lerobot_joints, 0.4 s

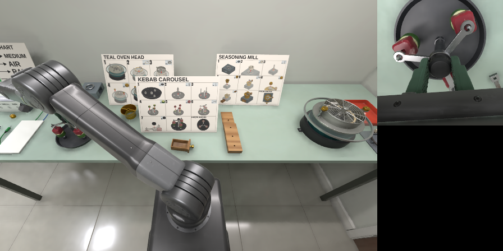R joints -63 67 35 0 78 -97, 445 613 989, 0 0 -100, 35 94 0, 31. Torso joints 540. Base. Head 0 50. Camera -92 4 1577, 64 0 -77, 0 -100 0
{"j1.pos": -63.0, "j2.pos": 66.7, "j3.pos": 35.0, "j4.pos": 0.2, "j5.pos": 78.1, "j6.pos": -96.8, "grip.pos": 28, "t1.pos": 540.4, "forward.pos": 0.0, "left.pos": 0.0, "turn_left.pos": 0.0, "pan.pos": -0.1, "tilt.pos": 50.0}

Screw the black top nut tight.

{"j1.pos": -63.0, "j2.pos": 66.6, "j3.pos": 35.3, "j4.pos": 0.1, "j5.pos": 77.8, "j6.pos": -46.8, "grip.pos": 23, "t1.pos": 540.4, "forward.pos": 0.0, "left.pos": -0.1, "turn_left.pos": 0.0, "pan.pos": -0.1, "tilt.pos": 50.0}
